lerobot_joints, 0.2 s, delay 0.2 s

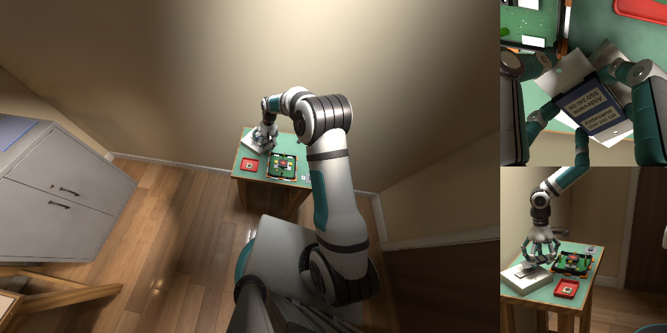R joints -29 50 79 0 50 -25, 613 315 88, 0 1 -100, 59 81 0, 97, tips 0 -56 147, 35 -11 146, 36 45 147, -34 43 146, -35 -11 146. Torso joints 704. Camera 7 210 834, 48 16 -86, 31 -95 0
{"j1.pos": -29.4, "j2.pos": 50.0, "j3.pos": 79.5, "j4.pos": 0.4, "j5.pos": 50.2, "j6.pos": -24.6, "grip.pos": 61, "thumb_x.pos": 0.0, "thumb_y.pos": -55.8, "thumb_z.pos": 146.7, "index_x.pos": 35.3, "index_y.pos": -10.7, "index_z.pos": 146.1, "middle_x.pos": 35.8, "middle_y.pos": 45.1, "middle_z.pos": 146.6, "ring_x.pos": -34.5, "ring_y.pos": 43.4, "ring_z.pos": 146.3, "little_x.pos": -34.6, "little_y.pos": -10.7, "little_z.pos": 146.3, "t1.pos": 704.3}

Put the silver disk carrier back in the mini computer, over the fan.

{"j1.pos": -26.1, "j2.pos": 39.6, "j3.pos": 97.4, "j4.pos": 0.5, "j5.pos": 43.0, "j6.pos": -2.5, "grip.pos": 52, "thumb_x.pos": 0.0, "thumb_y.pos": -53.3, "thumb_z.pos": 146.5, "index_x.pos": 23.4, "index_y.pos": -8.5, "index_z.pos": 142.1, "middle_x.pos": 26.9, "middle_y.pos": 40.2, "middle_z.pos": 145.7, "ring_x.pos": -25.6, "ring_y.pos": 38.2, "ring_z.pos": 145.3, "little_x.pos": -22.5, "little_y.pos": -8.6, "little_z.pos": 142.3, "t1.pos": 704.3}
